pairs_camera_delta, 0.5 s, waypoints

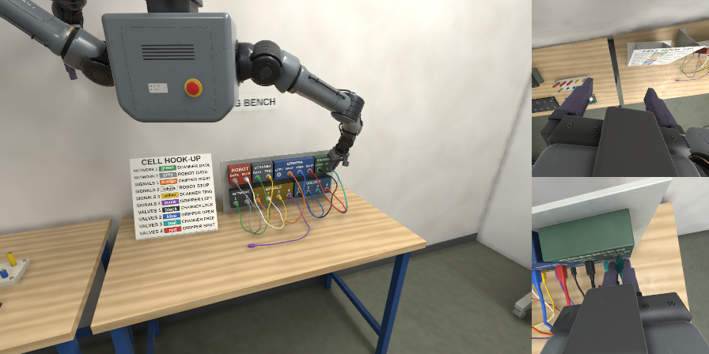R 351 -53 1454, -17 61 78, 95 -12 30, 13. L -681 -385 1035, 2 88 47, 100 -2 -1, 94. Base. Camera 714, 0 -93 -38

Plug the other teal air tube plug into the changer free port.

R: position x=-5 y=-8 z=+15 rotation rx=-1.1 ry=+0.0 rz=-0.4 grip=-13 | L: position x=+0 y=-1 z=+1 rotation rx=+0.1 ry=+0.0 rz=+0.0 | base forward=+0 left=+0 turn_left=+0.0
